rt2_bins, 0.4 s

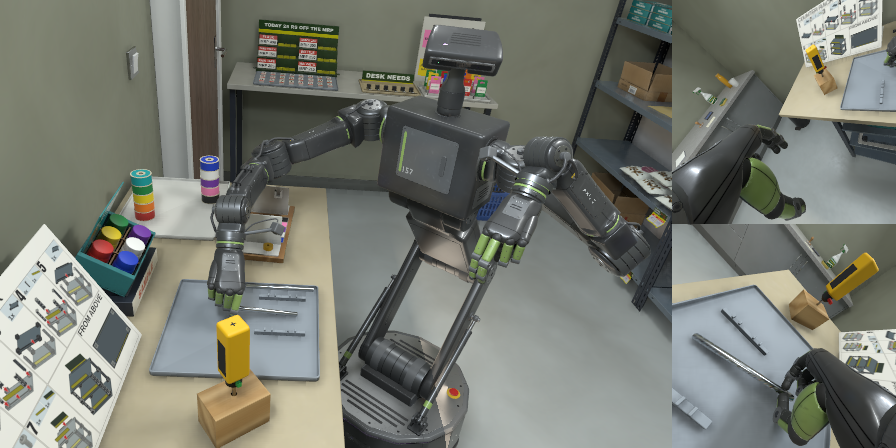R 662 -124 875, 7 -7 -100, 68 74 0, 0, tips 18 36 106, 19 55 107, 7 45 63, -10 42 56, -22 42 50. L 449 333 1122, 1 -1 -100, -100 0 -1, 74, tips 15 -2 124, 24 -91 125, 7 -91 125, -10 -40 66, -21 -39 59. Base. Camera 1289 573 1652, -71 -50 -50, -62 78 9

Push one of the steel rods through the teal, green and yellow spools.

0 115 139 169 96 96 131 255 128 128 128 128 128 128 128 128 128 128 128 128 128 128 128 128 128 128 128 128 128 59 128 128 128 128 128 128 128 128 128 128 128 128 128 128 128 128 128 128
